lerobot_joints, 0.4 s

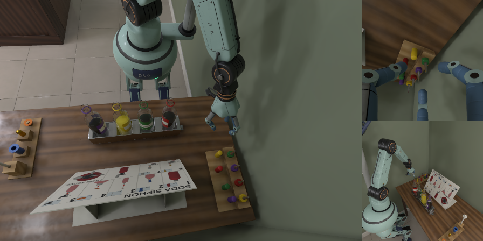R joints -32 20 115 -15 18 -43, 428 278 176, 30 18 -94, 0 98 19, 59, tips 0 -38 147, 32 19 146, -32 19 146. Torso joints 263. Base. Camera 698 11 811, -43 15 -89, 13 99 10
{"j1.pos": -32.4, "j2.pos": 20.2, "j3.pos": 114.9, "j4.pos": -15.4, "j5.pos": 17.8, "j6.pos": -43.1, "grip.pos": 41, "thumb_x.pos": 0.0, "thumb_y.pos": -37.8, "thumb_z.pos": 146.6, "index_x.pos": 32.2, "index_y.pos": 18.7, "index_z.pos": 146.3, "middle_x.pos": -32.0, "middle_y.pos": 18.6, "middle_z.pos": 146.1, "t1.pos": 263.5, "forward.pos": 0.0, "left.pos": 0.0, "turn_left.pos": 0.0}

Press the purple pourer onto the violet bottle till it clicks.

{"j1.pos": -32.4, "j2.pos": 19.9, "j3.pos": 115.3, "j4.pos": -15.3, "j5.pos": 17.8, "j6.pos": -43.2, "grip.pos": 42, "thumb_x.pos": 0.0, "thumb_y.pos": -37.8, "thumb_z.pos": 146.7, "index_x.pos": 32.5, "index_y.pos": 19.0, "index_z.pos": 146.4, "middle_x.pos": -32.4, "middle_y.pos": 18.7, "middle_z.pos": 146.2, "t1.pos": 263.4, "forward.pos": 77.2, "left.pos": 17.9, "turn_left.pos": -0.2}
